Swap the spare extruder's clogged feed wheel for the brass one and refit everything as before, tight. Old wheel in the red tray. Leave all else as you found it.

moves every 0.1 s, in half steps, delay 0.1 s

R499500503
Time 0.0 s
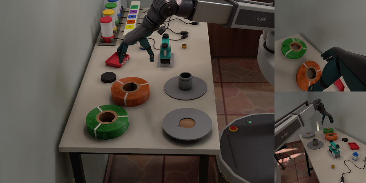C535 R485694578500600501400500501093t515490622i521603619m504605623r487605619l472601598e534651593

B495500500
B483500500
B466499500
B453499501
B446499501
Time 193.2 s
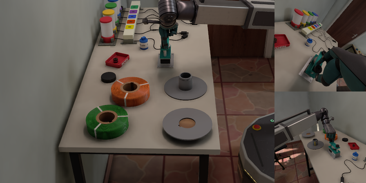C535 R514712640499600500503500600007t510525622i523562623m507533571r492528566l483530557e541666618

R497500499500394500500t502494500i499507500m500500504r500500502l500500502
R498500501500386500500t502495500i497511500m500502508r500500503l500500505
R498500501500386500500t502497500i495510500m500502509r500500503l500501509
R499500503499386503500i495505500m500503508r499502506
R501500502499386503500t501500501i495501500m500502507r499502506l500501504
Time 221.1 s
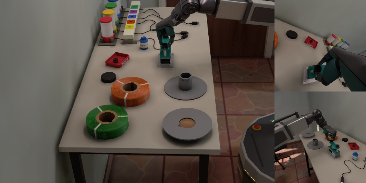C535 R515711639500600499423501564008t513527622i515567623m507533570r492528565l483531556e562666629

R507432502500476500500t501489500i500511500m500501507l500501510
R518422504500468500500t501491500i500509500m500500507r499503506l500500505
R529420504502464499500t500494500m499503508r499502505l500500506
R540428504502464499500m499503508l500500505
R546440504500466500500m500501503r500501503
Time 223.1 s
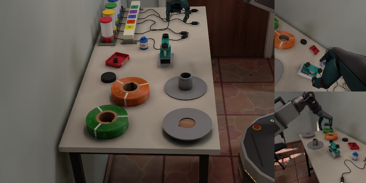C535 R527684640500600500404500528032t515512622i515583623m506536586r491532578l481532570e577645639

hold
hold
hold
hold
hold
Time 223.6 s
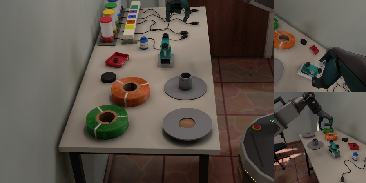C535 R527684640500600500404500528032t515512622i515583623m506536586r491532578l481532570e577645639

done
